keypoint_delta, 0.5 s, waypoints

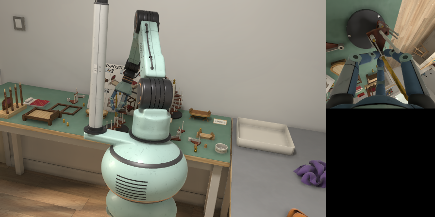R -197 665 1525, -29 89 -36, -55 -46 -69, 11, tips 0 -11 144, 14 9 148, -11 6 147. Base. Camera 795, 3 39 92, 100 -8 0

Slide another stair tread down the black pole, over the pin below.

R506516495484495500493505518t500507497i482487488m516493490
